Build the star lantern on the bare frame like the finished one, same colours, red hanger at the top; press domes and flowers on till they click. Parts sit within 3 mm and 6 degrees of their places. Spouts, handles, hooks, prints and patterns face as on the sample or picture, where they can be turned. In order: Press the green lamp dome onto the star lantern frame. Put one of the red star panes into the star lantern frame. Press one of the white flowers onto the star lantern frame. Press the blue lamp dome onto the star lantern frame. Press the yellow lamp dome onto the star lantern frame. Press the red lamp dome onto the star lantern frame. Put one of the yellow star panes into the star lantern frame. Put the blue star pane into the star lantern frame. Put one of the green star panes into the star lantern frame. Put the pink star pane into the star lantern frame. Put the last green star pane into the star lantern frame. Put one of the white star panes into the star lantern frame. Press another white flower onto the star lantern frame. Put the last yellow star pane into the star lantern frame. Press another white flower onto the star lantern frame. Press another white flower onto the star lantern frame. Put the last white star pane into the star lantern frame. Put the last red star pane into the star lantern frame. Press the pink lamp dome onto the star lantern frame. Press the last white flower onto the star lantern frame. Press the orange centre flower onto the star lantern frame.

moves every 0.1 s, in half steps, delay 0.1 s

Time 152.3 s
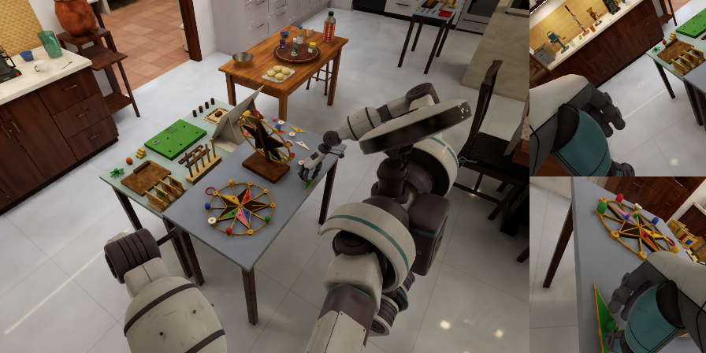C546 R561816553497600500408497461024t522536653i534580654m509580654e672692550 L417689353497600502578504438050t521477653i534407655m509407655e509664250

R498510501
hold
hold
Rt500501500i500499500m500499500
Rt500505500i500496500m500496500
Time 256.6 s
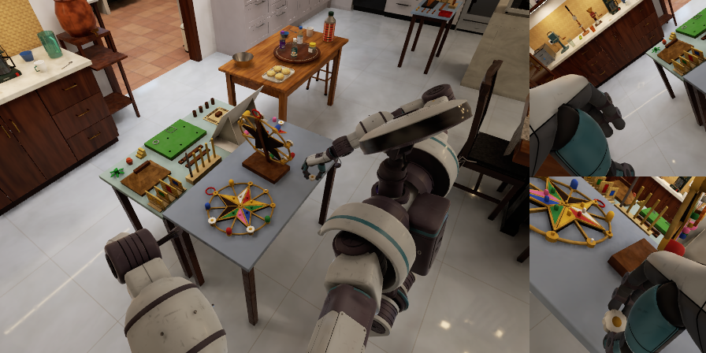C546 R559803541497600501405497532029t522532653i534582655m509581654e684690545 L417689353497600502578504438050t521477653i534407655m509407655e509664250

R414506421e408522542
R407502432501494502500e398522543
R401498440501494502500e390522539
R398498445501494502500e387522533
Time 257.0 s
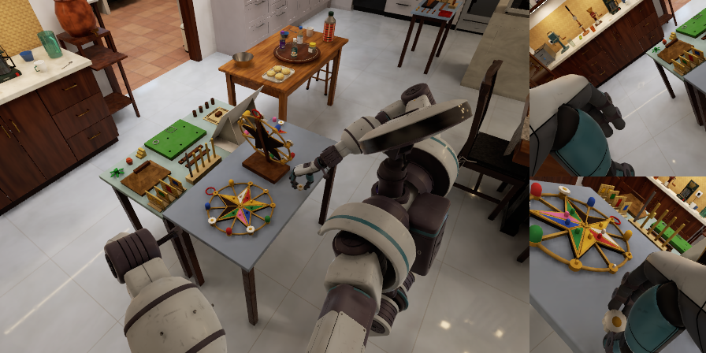C546 R541804526496600502404495528029t522532653i534582655m509581654e663694553 L417689353497600502578504438050t521477653i534407655m509407655e509664250

R395496448501494502500e383520528
R393500450500494500500e380520523
R395504454500494500500e379520515
R410510464e398520507
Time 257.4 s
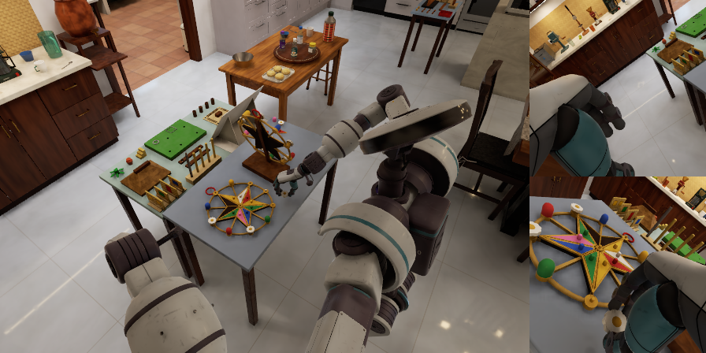C546 R519804515496600502403495525029t522532653i534582655m509581654e638698558 L417689353497600502578504438050t521477653i534407655m509407655e509664250

R434522474500496500500e419522501
R464532484e452524500
R486530496e479520498
R500522500
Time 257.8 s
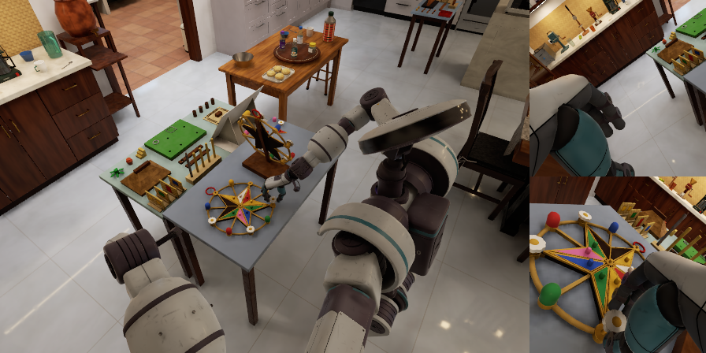C546 R509809511496600501403496523029t522532653i534582655m509581654e626702558 L417689353497600502578504438050t521477653i534407655m509407655e509664250

hold
hold
hold
hold
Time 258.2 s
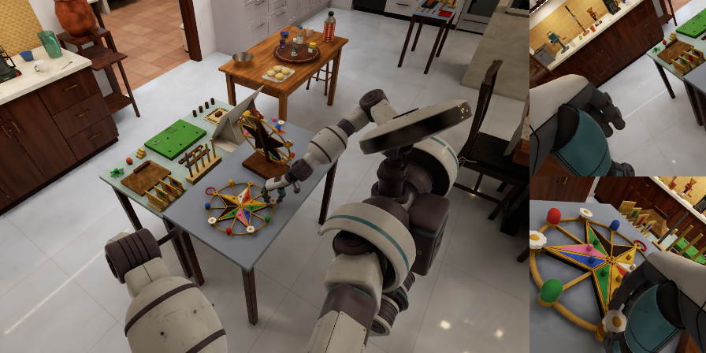C546 R509810512496600502403495523029t522532653i534582655m509581654e626703557 L417689353497600502578504438050t521477653i534407655m509407655e509664250

hold
R500502500
R500502500498500501500
R500506500
R500508500498502499500
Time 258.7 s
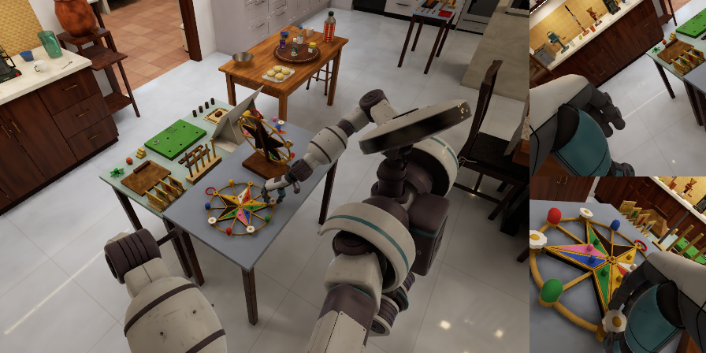C546 R509811511495600501403495523029t522532653i534582655m509581654e626703557 L417689353497600502578504438050t521477653i534407655m509407655e509664250

R500512500
R498510501500500500500
R500510500
hold
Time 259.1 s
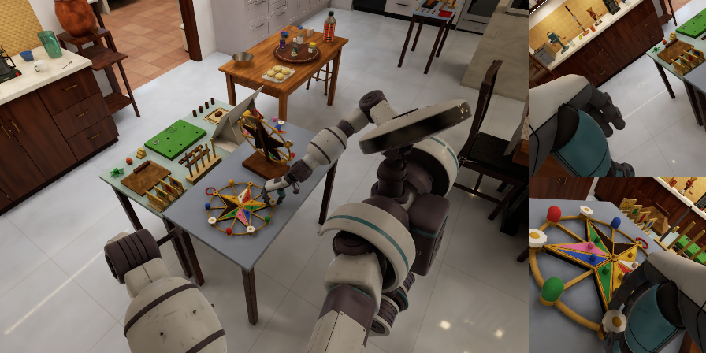C546 R509813511496600500403496523029t522532653i534582655m509581654e626705557 L417689353497600502578504438050t521477653i534407655m509407655e509664250

hold
hold
hold
hold
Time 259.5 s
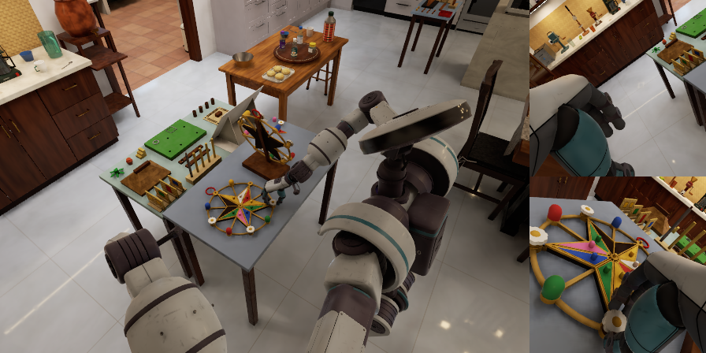C546 R509813511496600500403496523029t522532653i534582655m509581654e626705557 L417689353497600502578504438050t521477653i534407655m509407655e509664250

R500504500
R501508502
R500510500
R500510500
R500514500
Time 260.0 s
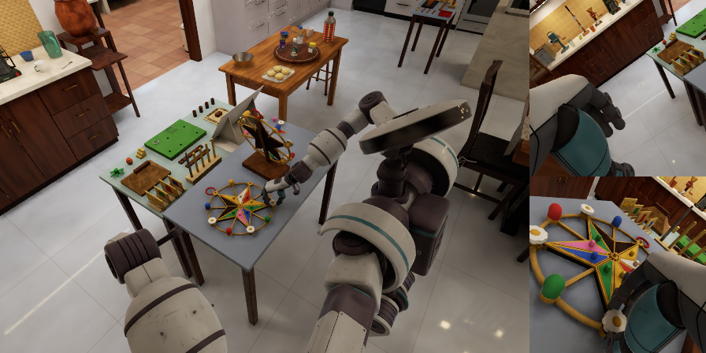C546 R509814512495600500403496523029t522533653i534582655m509581654e626706557 L417689353497600502578504438050t521477653i534407655m509407655e509664250

R500518500
R500520500
R500522500
R500500500
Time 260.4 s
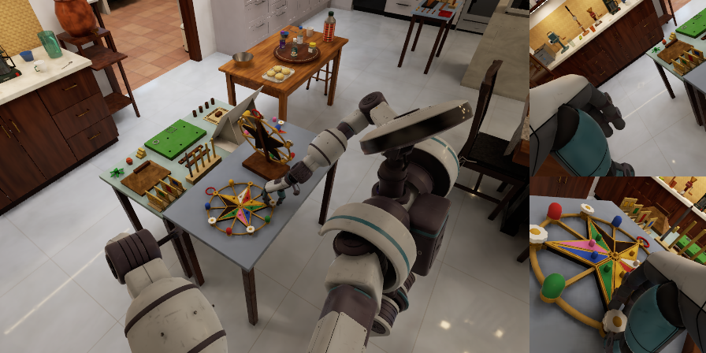C546 R509814512495600500403495523028t522532653i534582654m509581654e626706557 L417689353497600502578504438050t521477653i534407655m509407655e509664250

hold
hold
R500502500
hold
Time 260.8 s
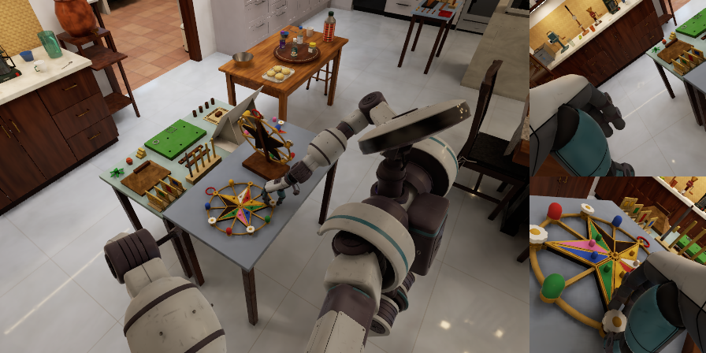C546 R509814512496600500403496523028t522532653i534582655m509581654e626706557 L417689353497600502578504438050t521477653i534407655m509407655e509664250

hold
Rt501515496i499493498m499493497 L498502501
Rt501500500i500499500m500499500
Rt500499500i500501500m500501500
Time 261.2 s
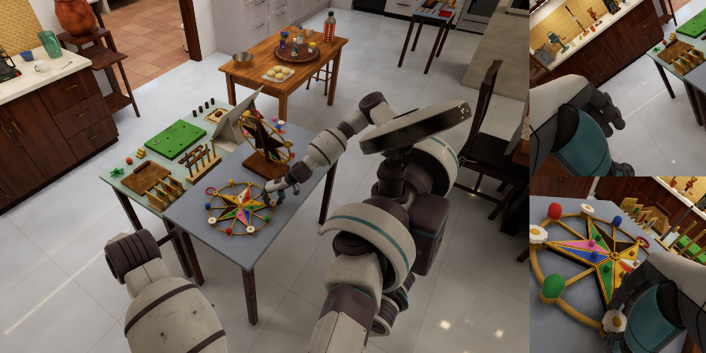C546 R509814512496600500403496523029t522532653i534582655m509581654e626706557 L417689353497600502578504438050t521477653i534407655m509407655e509664250

hold
Rt500501500i500501500m500501500
Rt500500499i500501500m500501500
Rt500496500i500505500m500505500
R499502498t500493500i499509500m500510500
Ri499506500m500508500
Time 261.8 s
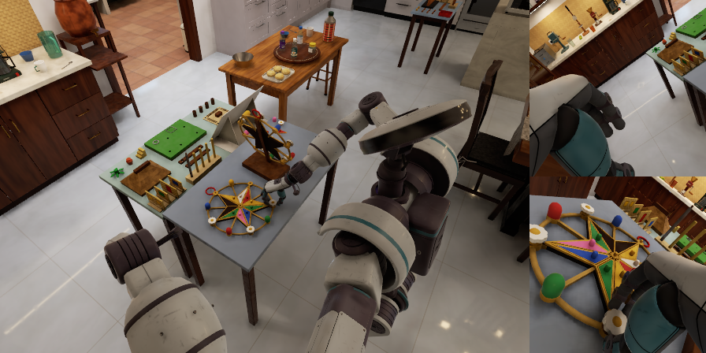C546 R509814512496600500403496523038t522528653i534587655m509586655e626706557 L417689353497600502578504438050t521477653i534407655m509407655e509664250

Rt499498500m500504500
hold
Ri500499500m500499500
R502498499t500501500
R503492497
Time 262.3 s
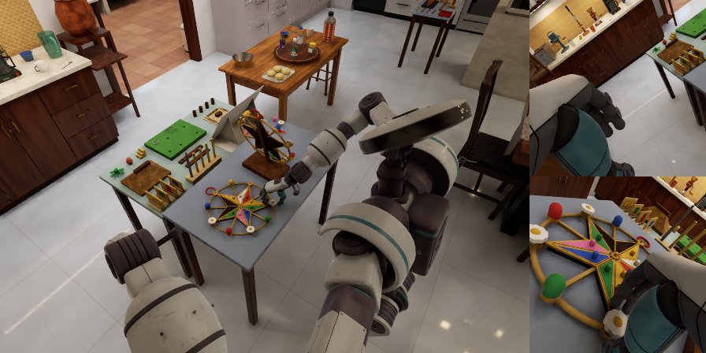C546 R509814511496600500403496523046t521524653i533591655m509591655e626706557 L417689353497600502578504438050t521477653i534407655m509407655e509664250

R503482497
R501474498
R502468499
R502464499e503474503
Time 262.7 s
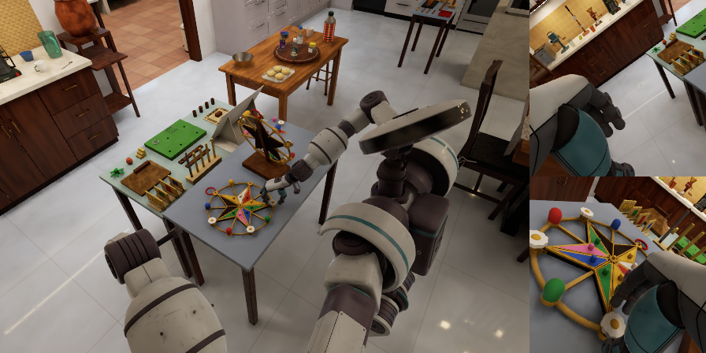C546 R510809511496600500403496523046t521525653i533591655m509591655e627704557 L417689353497600502578504438050t521477653i534407655m509407655e509664250

R500472500
R500486500
hold
hold
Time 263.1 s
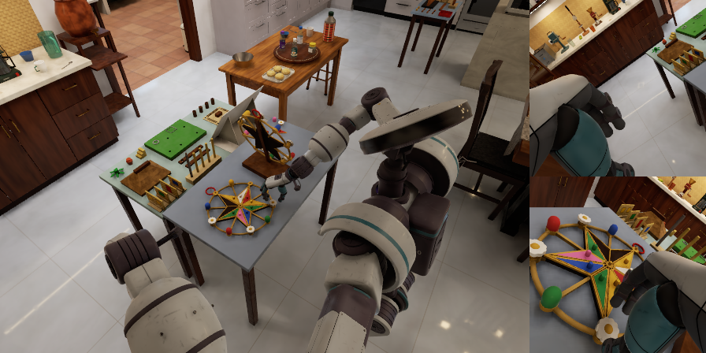C546 R510806511496600500403496523046t521525653i533591655m509591655e628701558 L417689353497600502578504438050t521477653i534407655m509407655e509664250

hold
Re506508498
Re515524495
R500500500e525538493
Re526544490
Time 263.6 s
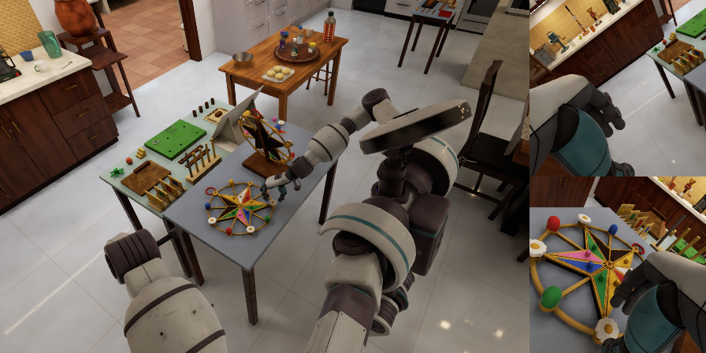C546 R510806511496600500403496523046t521525653i533591655m509591655e630705557 L417689353497600502578504438050t521477653i534407655m509407655e509664250

Re526544490
Re526542488
R501502502e525542486
R499498502e523540487
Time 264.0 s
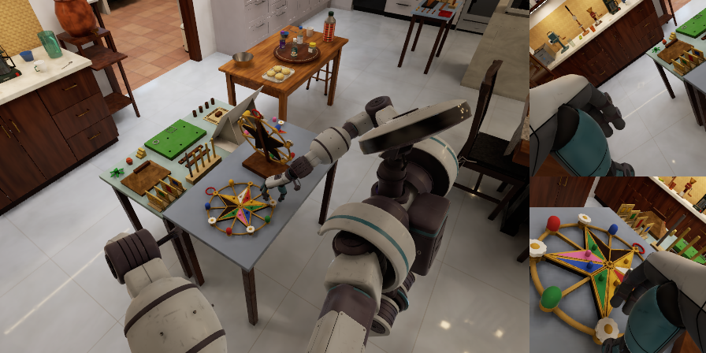C546 R510806511496600500403496523046t521525653i533591655m509591655e635713555 L417689353497600502578504438050t521477653i534407655m509407655e509664250

Re523542485
Re521544486
Re520542484
Re520544482
